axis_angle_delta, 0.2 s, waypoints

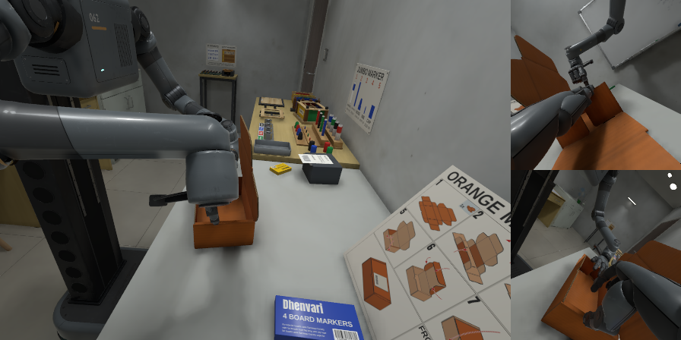R 445 -269 901, 5 25 -97, -12 96 24, 22, tips 17 19 124, 26 73 125, 6 44 69, -13 40 64. L 418 -64 803, -7 -60 -80, -14 80 -58, 27, tips 54 -105 73, 33 -142 97, 6 -153 101, -22 -146 94. Base. Camera 519 -720 1249, 2 88 -47, 100 3 8

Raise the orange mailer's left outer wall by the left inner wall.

right position: -0.4 2.2 1.8; rotation: 0.73 0.14 -0.67 9.7; gripper: 2.5; thumb: 0.0 -0.2 0.0; index: 0.1 0.2 0.0; middle: 0.0 0.0 0.5; ring: 0.0 0.0 0.2
left position: 0.0 0.1 -0.7; rotation: 0.88 0.46 0.11 0.7; gripper: 2.6; thumb: -0.2 0.0 0.0; index: 0.0 0.0 0.0; middle: 0.0 0.1 0.1; ring: 0.0 0.3 0.4
base: 0.0 0.0 0.0
